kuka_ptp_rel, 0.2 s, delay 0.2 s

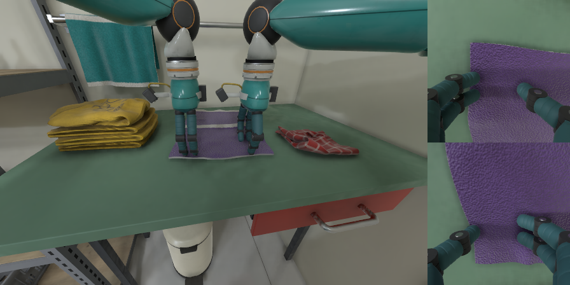R joints 76 34 -60 79 74 -93 54, 518 -88 879, 0 0 -100, 100 5 0, 43, tips 0 -31 145, 12 29 147, -12 30 146. L joints 95 36 -89 80 95 -73 -116, 507 55 883, 0 -1 -100, 100 3 0, 44, tips 0 31 146, 12 -30 147, -12 -30 147. Torso joints 482. Base. Head 0 30. Camera 199 0 1062, 87 0 -50, 0 -100 0

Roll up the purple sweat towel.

R: PTP_REL {A1 -0.10, A2 -0.11, A3 -0.07, A4 -0.21, A5 -0.13, A6 0.17, A7 -0.12}
R: GRIP(44.2)
L: PTP_REL {A1 -0.44, A2 -0.58, A3 0.18, A4 -1.36, A5 0.74, A6 -0.52, A7 -1.07}
L: GRIP(43.6)
